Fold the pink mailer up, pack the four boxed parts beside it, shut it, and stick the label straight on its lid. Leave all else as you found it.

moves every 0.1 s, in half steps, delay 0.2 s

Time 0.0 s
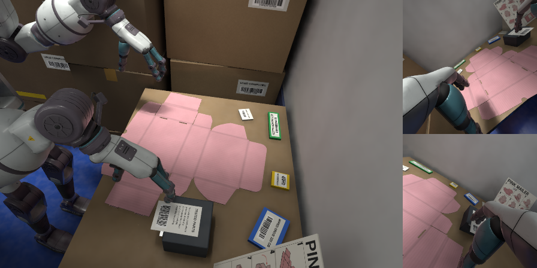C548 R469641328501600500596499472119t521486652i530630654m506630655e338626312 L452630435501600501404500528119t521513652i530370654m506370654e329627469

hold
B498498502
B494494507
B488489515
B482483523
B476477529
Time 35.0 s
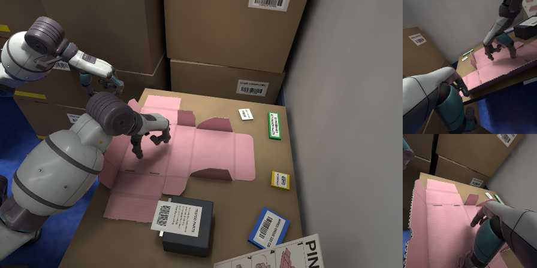C548 R464659374498600500580501560053t522507653i522608655m509554593e377651279 L420652423509600501401509494015t524467633i526417636m508446592e300662457

R474502493 L499536501
L500514500
R497500500497500500500
R499502501
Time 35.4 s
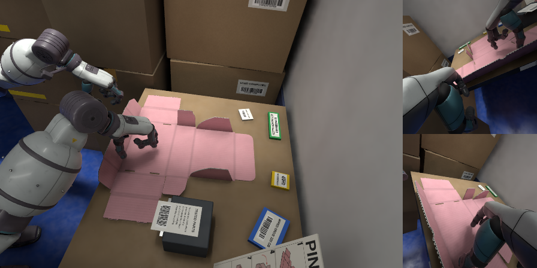C548 R457660372498600500587502549053t522507653i522608655m509554593e371654279 L419661425505600501400505493015t524467633i526417636m508446592e295662457

hold
R501502501500502500500 L503500503
R513516504500508500500 L523502513499506501500
R522534506500514500500 L545504524499512504500
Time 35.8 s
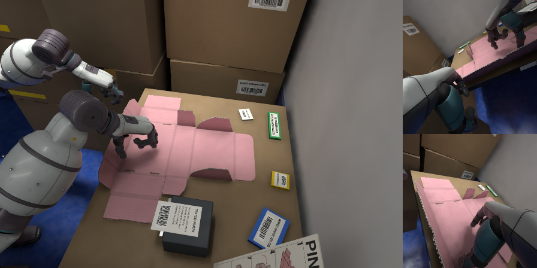C548 R457660372498600499588502548053t522507653i522608655m509554593e372654279 L419661425505600501400505493015t524467633i526417636m508446592e295662457

R519542506 L556502518499508507500
R507540504500504500500 L557500503499502507500
R500526497 L553498489499502504500
R498526496i500504500 L554502484500506503500i500499500
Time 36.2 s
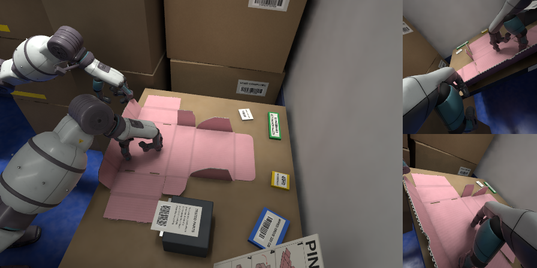C548 R461665373499600500591501542052t522507653i521605654m509554593e370656281 L429661428501600500400501498015t524467633i526417636m508446592e306659459

L557506478501508501500
R501524499 L557504473500508500500
L546504461
Ri500504501 L538502451500500500500
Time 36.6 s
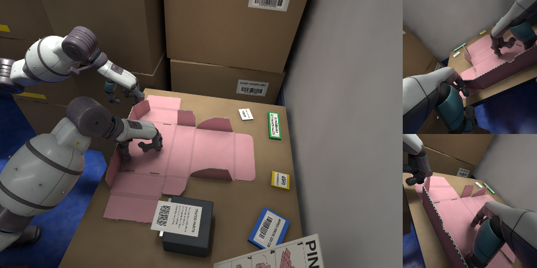C548 R460665373501600501591499542053t522507653i521606654m509554593e369656281 L440660424500600500400500502015t524467633i525416635m508446592e318658456

L530502446i500499499
Rt500502501 L522502445500502500500
Ri501505500 L513504447500508500500
L507504453500510500500t500498500i500501500
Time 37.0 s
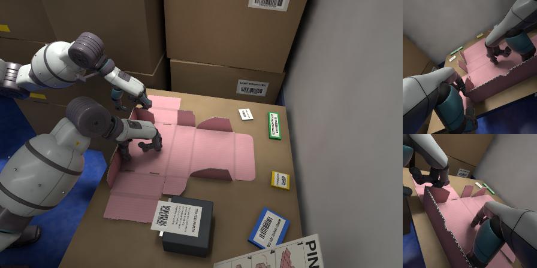C548 R460665373501600501591498542053t522507653i521606655m509554593e369656281 L446660413500600500400500503016t524467633i525416635m508446592e325659449

Ri500506500 L502500462500510500500t500496498i500503499
Rt499502500i500499500m500500499 L500498470500506500500t502487495i502511496m500500497
Rt500507500i501494500m500500497 L500498482500504500500t502480492i503516493m500501496
Rt500512500i501489500m500499496 Lt503481492i503515493m500500496
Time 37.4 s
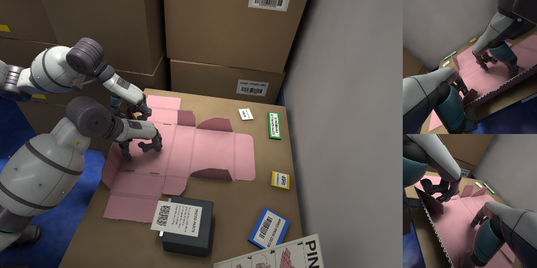C548 R460665373501600501591499542052t522508654i521606655m509554593e369656281 L446660404500600500400500509011t524464632i526420633m508446592e328659447

Rt500513500i501488500m500500496 Lt502485494i502510497m500500496
Rt500509499i501492500m500500496 Lt502486494m500500497
Rt500504499i501495500m500500496 L508502500t501494497i500501501m500501499
Rt500499500i500497500m500500496 L513500501t500508500i498490503m500500503
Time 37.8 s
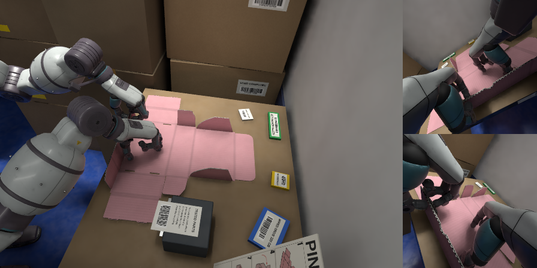C548 R460665373500600501591499542045t521514654i521605655m509554588e370656281 L446659403501600500401501510000t524455631i528429630m508445586e328659446

Rt500497500i500499500m500500496 L519488503t500516503i497482504m500500503
Rt500496500m500501498 L522472509t500518503i497481504m500500503
Rt500495500i501500500m500501501 L521448524500494503500t500515502i498487502m500500504
Ri500501500m500500503 L517432544500488503500t500510500i499497500
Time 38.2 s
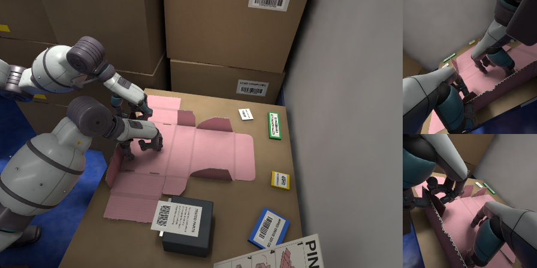C548 R460665373500600501591499542044t521515653i521605654m509554583e370656281 L449656404500600500400500510021t524470633i525412635m508446589e332658446

Rt500495500m500500504 L511450572500476503500t500505500
Rt500495500m500500504 L507482595499466504500t500498500i500502500
Ri500501501m500500503 L504504603499460507500t500496500
Rm500500502 L504510606499458507500t500496500
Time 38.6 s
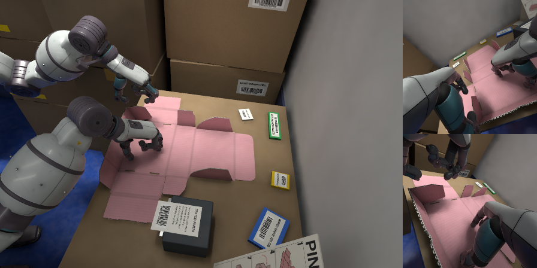C548 R460665373500600501591499542046t521514653i521606654m509554587e370656281 L451646418498600499400498494031t524478634i525409635m508446592e336654450

Rt500496500m500500502 L504518606500460506500
L504528603500464506500
L505548590502472504500
Rm500500501 L507566576503484503500
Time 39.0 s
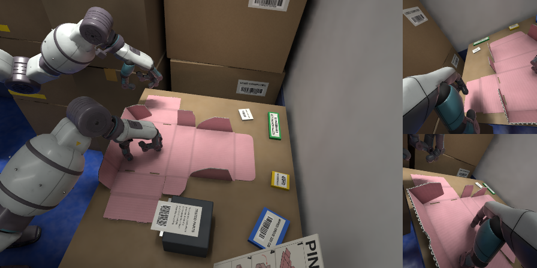C548 R460665373501600501591499542048t522511653i521606655m509554590e369656281 L451649440495600497406494466027t524475634i525409635m508446593e334653453

Ri500502500 L507566558
L505552539503498500500
L502532518
hold
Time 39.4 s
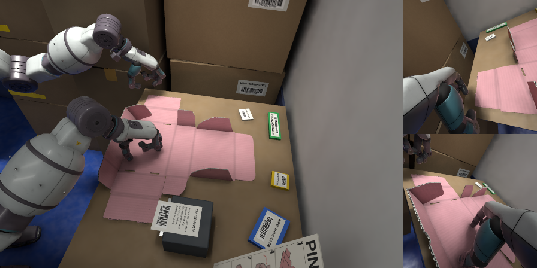C548 R460665373501600501591499542049t521511653i521606654m509554591e369656281 L452661452493600497409493459026t524474634i525409635m508446593e329654456

hold
L503504500500500500500
L504504501
Le504510474
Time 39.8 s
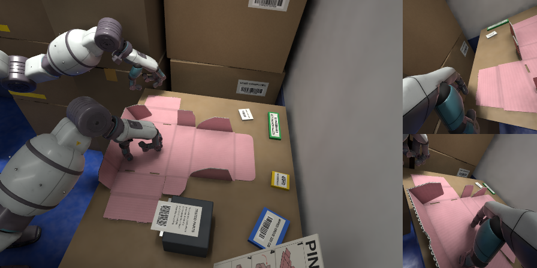C548 R460665373501600501591499542049t522511653i521606654m509554591e369656281 L452662453494600497409493459026t524474634i525409635m508446593e328654456

Le510522447
L503504497e512528433
Le515526433
Le516522431
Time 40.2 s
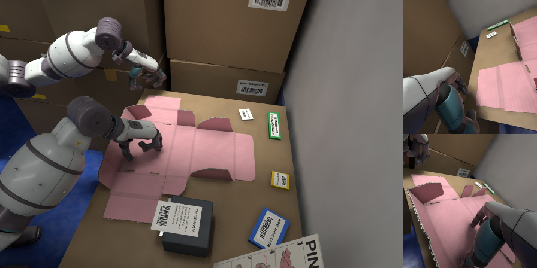C548 R460665373501600501591499542049t522511653i521606654m509554591e369656281 L452662453494600497409493459026t524474634i525409635m508446593e330658447

Le517518430
L503504500e519514428
Le520512429
Le520508429
